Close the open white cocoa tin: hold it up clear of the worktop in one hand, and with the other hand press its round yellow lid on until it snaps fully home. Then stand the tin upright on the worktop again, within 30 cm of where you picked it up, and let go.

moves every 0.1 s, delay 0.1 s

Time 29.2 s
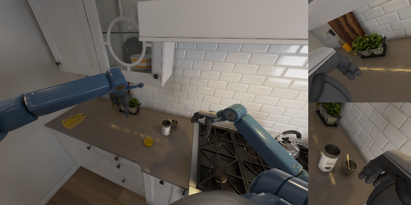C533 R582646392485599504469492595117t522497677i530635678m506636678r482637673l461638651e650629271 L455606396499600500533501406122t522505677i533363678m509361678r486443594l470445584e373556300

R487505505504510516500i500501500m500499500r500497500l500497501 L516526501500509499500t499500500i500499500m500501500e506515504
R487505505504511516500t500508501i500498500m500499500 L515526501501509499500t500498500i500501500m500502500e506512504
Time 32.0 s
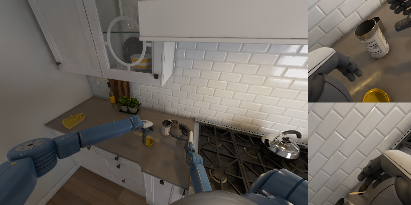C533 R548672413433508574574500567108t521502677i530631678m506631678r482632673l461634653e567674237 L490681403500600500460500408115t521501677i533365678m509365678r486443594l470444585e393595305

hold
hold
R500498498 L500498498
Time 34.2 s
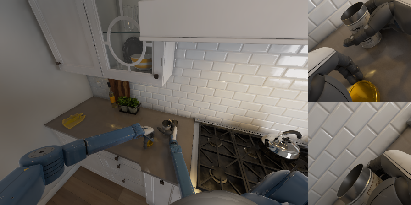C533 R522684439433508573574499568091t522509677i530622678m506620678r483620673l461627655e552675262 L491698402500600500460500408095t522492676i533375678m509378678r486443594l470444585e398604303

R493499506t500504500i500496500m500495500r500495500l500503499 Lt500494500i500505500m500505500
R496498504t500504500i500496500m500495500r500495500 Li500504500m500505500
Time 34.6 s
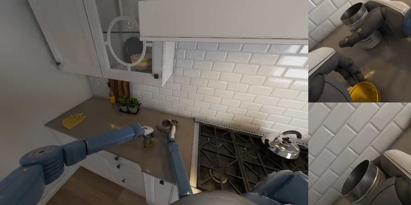C533 R520685442433509574574499567080t522514677i530617678m506613678r483614673l461628654e549675266 L491698402500600500460500408083t522487676i533382678m508383678r486443594l470444585e398604303

R501498499t500504500i500495500m500495500r500495500 Lt499500500i500505500m501500500
R501498500t500504500i500495500m500495500r500495500 Lt500495500i500502500m500502499
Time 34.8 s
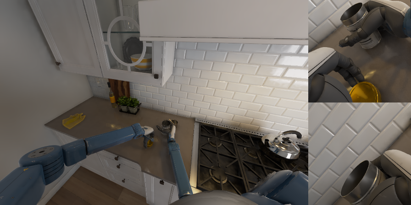C533 R520684442433509574574500567075t522516677i529614678m506610678r483611673l461628655e549675266 L491698402500600500460500408081t522487676i533385678m508385678r486443594l470444585e398604303

Rt500504500i500495500m500495500r500495500 Lt501483499i500506499m500507498r500499496l500500497
Rt500504500i500494500m500495500r500495500 Lt502472497i499511499m500513498r500500496l500500496
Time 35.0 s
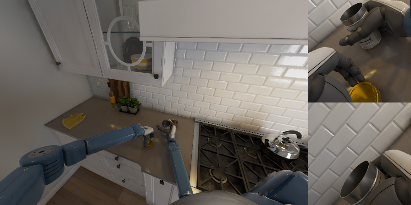C533 R520684442433509574574500567069t522518677i529611678m506607678r483608673l461628655e549675267 L491698402500600500460500408080t521487676i533386678m509385678r486443594l470444585e398604303

Rt500504500i500494500m500495500r500495500 Lt502469496i499513498m500514497r500500496l501500496
Rt500504500i500494500m500495500r500495500 Lt502469496i499515498m500516497r500500496l501499496
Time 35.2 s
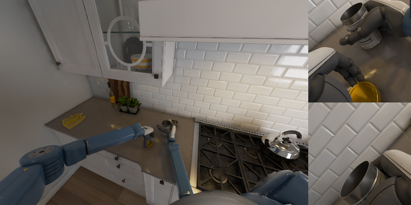C533 R520685442433509574574500567063t522521677i529607678m506604678r483604673l461628655e549675267 L491698402500600500460500408078t522484676i534386678m509385678r486443590l470444581e398604303

Rt500504500i500494500m500495500r500495500 Lr500500496
Rt500505500i500494500m500495500r500495500 Lr500499496l501499497
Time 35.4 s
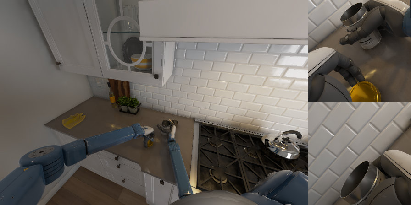C533 R520684442433509574574500567057t522523677i529603678m506600678r483601673l461628655e549675267 L491698402500600500460500408077t522484676i534386678m509385678r486443588l470444579e398604303

Rt500505500i500494500m500495500r500495500 Lr500499496l500499497
Rt500505500i500494500m500495500r500495500
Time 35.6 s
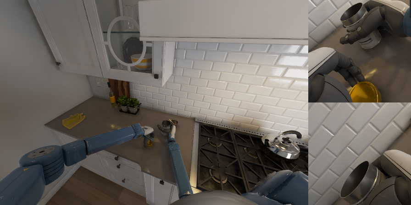C533 R520684442433509574574500567051t522526677i529599678m506597678r483598673l461628655e549675267 L491698402500600500460500408077t522484676i534386678m509385678r486442586l470443577e398604303

Rt500505500i500494500m500495500r500495500 Lt502469496r499499496l500499497
Rt500505500i500499500m500495500r500495500
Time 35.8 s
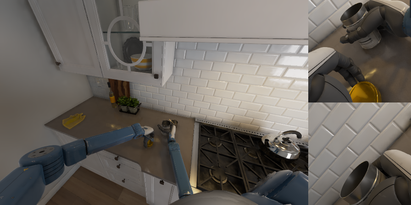C533 R520684442433509574574500567044t522529677i529595678m506594678r483594673l461628655e549675267 L491698402500600500460500408077t522485676i534386678m509385678r486442584l470442576e398604303

Rt499500500m500495500r500495500 Li498515499r499499497l500499497
Rm500495500r500495500
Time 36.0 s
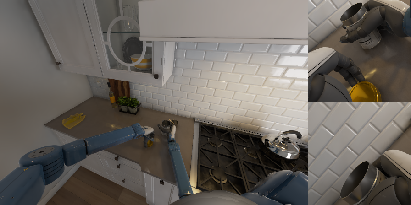C533 R520685442433509574574500567041t522531677i529595678m506590678r483591673l461628655e549675267 L491698402500600500460500408077t522485676i534386678m509385678r486442581l470442574e398604303

Rm500495500r500495500 Lr500498499l500499499
Rm500495500r500495500
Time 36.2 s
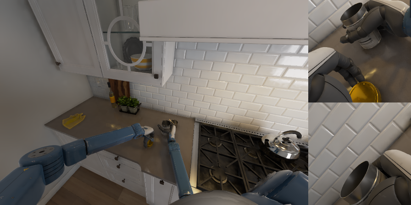C533 R520684442433509574574500567041t521529677i529596678m506587678r483588673l461628655e549675267 L491698402500600500460500408077t522485676i534386678m509386678r486441580l469441572e398604303

Rm500495500r500495500
Rm500495500r500495500 Lr499499499
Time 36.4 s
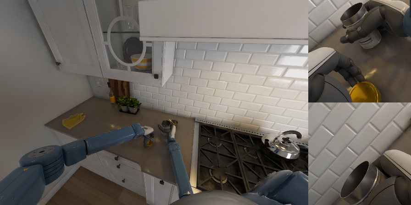C533 R520684442433509574574500567039t521529677i529596678m506584678r483585673l461628655e549675267 L491698402500600500460500408077t522485676i534386678m509386678r486440580l469440572e398604303

Rm500495500r499495500
Rm500495500r499500500
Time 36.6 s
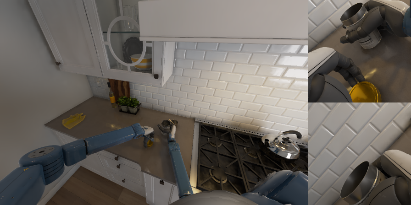C533 R520684442433509574574500567038t521529677i529596678m506581678r483582673l461628655e550675267 L491698402500600500460500408077t522485676i534386678m509386678r486440580l469440572e398604303

Rm500495500
Rt500504500i500498500m499500500r500499499l501498500
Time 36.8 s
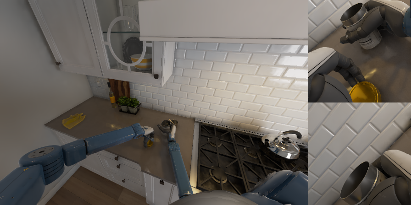C533 R520684442433509574574499567037t521528677i529596678m506577678r482582673l460628655e549675267 L491698402500600500460500408077t522485676i534386678m509386678r485439580l469440572e398604303

Rt501514497i500493498m500499498l501498501
Rt502524495i500488497m500496497r501497499l501497501
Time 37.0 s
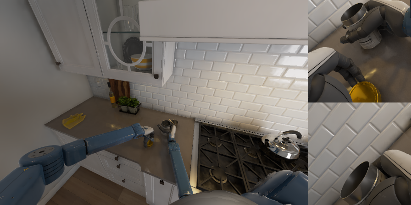C533 R520684442433509574574499567035t521530677i529594678m506577678r482582673l461626655e549675267 L491698402500600500460500408077t522485676i534386678m509386678r485439579l469440572e398604303

Rt502529493i500486496m501494497r501496499
Rt501523494r501495498l500499500
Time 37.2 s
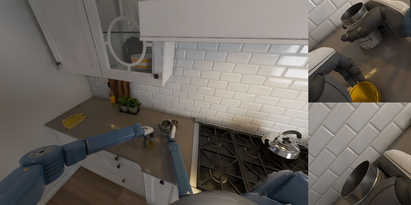C533 R520685442433509574574499567023t522538675i530590677m506574676r482582673l461625655e549675267 L491698402500600500460500408077t522485676i534386678m509386678r485439580l469440572e398604303

Rt501520495r500494498
hold
Rl501499500
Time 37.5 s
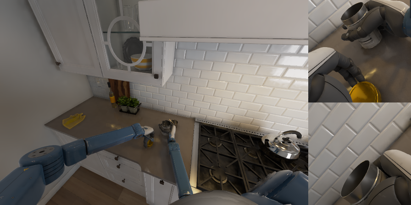C533 R520684442433509574574500567019t522540674i530589676m507572675r482581672l460625655e549675267 L491698402500600500460500408077t522485676i534386678m509386678r485439580l469440572e398604303

L500497499
R499494499 L500488499
R499489498 L500476499
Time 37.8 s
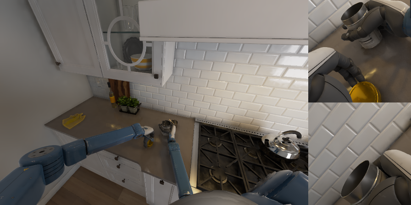C533 R520684442433509574574499567019t522540674i530589676m507572675r482581672l461624655e549675267 L491697403500600500460500408077t522485676i534386678m509386678r485439580l469440572e398604303

R497483496 L501462499
R496480493500499500500e506500499 L502452499e494475508
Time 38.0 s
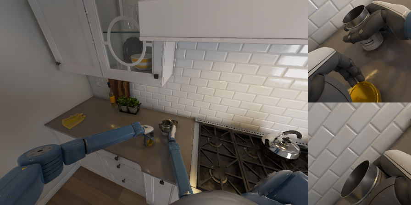C533 R520683442433509574574500567019t522540674i530589676m507572675r482581672l461623655e549675266 L491693402500600500460500408077t522485676i534386678m509386678r485439579l469440572e397602303

R494478490500498500500e512501499 L504447500e496470510
R494479489500498500500t500518497m500498499r501494498e513501498 L506447501e500471510
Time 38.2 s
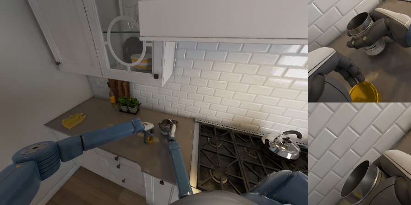C533 R519679441433508573574500568019t522540674i530589676m507572675r482581672l461623655e550675265 L492683403500600501460501408077t522485676i534386678m509386678r485439579l469440572e395597304

R492482488500497500500 L510448503e504474510
R490485487500497499500 L512449505e508474511
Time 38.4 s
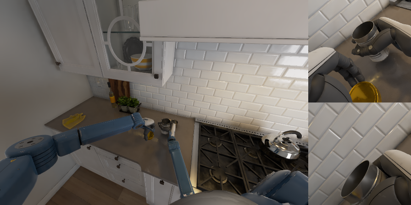C533 R518675439432508572573500569019t522540674i530589676m507572675r482580672l461623655e553675264 L493672403500600501460501408077t522485676i534386678m509386678r485439579l469440572e394591306

R489487486500497499500 L516451507e514474513
R489488485500497500500 L521453509t503468496m499515497e520476514
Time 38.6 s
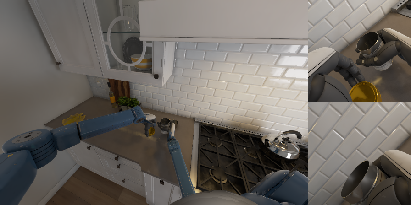C533 R516673436430509571571500570020t521539675i530588676m507571675r482580672l461624655e555675262 L495662405500600501460501408077t522485676i534386678m509386678r485439579l469440572e395585308

R489490483500497500500 L528460512e529480516
R489490483500497500500 L533467515
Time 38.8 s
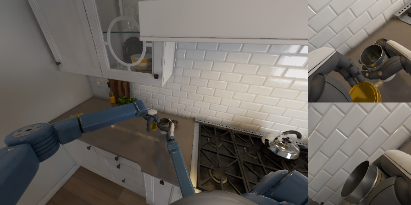C533 R514670433429509570570500571020t521539675i530588676m507571675r482580672l461624655e556675260 L500652407500600500460500408077t522485676i534386678m509386678r485439579l469440572e398580311

R490492486500497500500 L533479515
R492493488500497500500 L529489513
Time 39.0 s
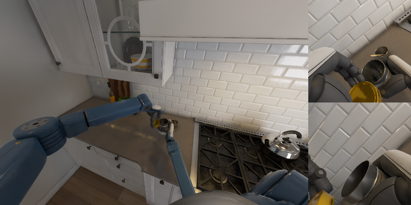C533 R511668429428509569569500573020t521539675i530588676m507571675r482580672l461624655e557676257 L507645410500600500460500408077t522484677i533386678m508386678r485439579l469440572e405576314

R493495491 L522498510
R495496493501498499500 L514500506
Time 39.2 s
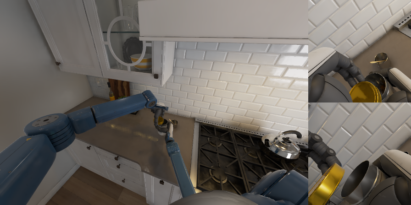C533 R509667427426508567567500574020t521539675i530588676m507571675r482580672l461624655e558676256 L513642414500600499460499408077t522484677i533386678m508386678r485439579l469440572e412575317

L506500502
hold
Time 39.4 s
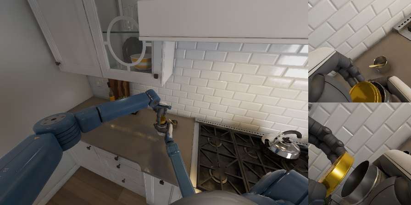C533 R508667426426508566567500575020t521539675i530588676m507571675r482580672l461624655e558675255 L517643415500600499460499408077t523484677i533386678m508386678r485439579l469440572e416575318

R499498498
hold
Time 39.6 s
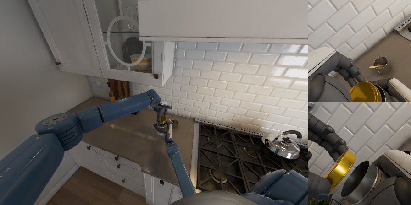C533 R508667425425508566566499575020t521539675i530588676m507571675r482580672l461624655e559675255 L518643416500600500460500408077t523484677i533386678m508386678r485439579l469440572e417575318

hold
hold
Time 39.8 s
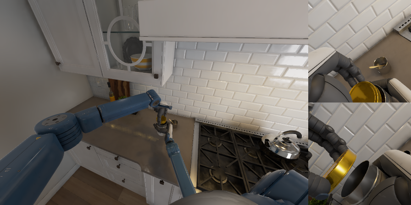C533 R508667425425508566566499575020t521539675i530588676m507571675r482580672l461624655e559675255 L518643416500600500460500408077t523484677i533386678m508386678r485439579l469440572e417575318

R500498499499500499500 L500500499
Rt502520496i499492499m500498499 L500502500499500499500
R499497498 L501503501498500498500
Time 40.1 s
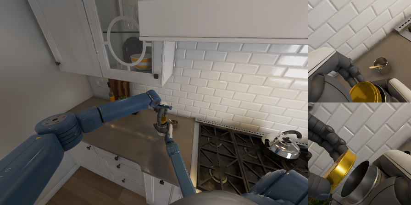C533 R508667425425509566566499575020t521539675i530588676m507571675r482580672l461624655e559675255 L518643416500600500460500408077t523484677i533386678m508386678r485439579l469440572e417576318

L501503502498500498500
L501502502498500499500
